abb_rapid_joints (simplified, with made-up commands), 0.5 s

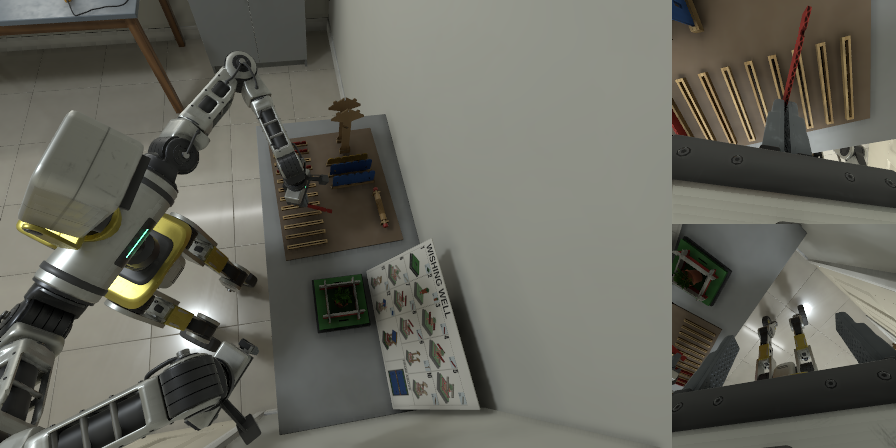R joints 132 28 -106 80 -56 101 -125, 450 -143 449, 0 0 -100, -10 -100 0, 110. L joints 33 94 -56 128 70 -64 51, 313 378 114, 15 3 -99, 18 -98 0, 3. Torso joints 461. Base. Camera 584 -62 1123, -13 38 -92, 91 42 4
T_ROB_R: MoveAbsJ [131.6,28.3,-106.1,80.1,-55.5,101.3,-124.6], v10, fine, tool0;
T_ROB_R: g_MoveTo 110.0;
T_ROB_L: MoveAbsJ [32.7,94.2,-56.3,128.4,70.3,-63.6,50.9], v10, fine, tool0;
T_ROB_L: g_MoveTo 2.7;
Set_torso [461.1];
Set_base [0.0,0.0,0.0];

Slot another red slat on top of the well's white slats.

T_ROB_L: MoveAbsJ [42.8,71.6,-51.6,116.8,70.3,-81.6,29.7], v300, fine, tool0;
T_ROB_L: g_MoveTo 0.0;
Set_base [-0.3,0.0,0.0];
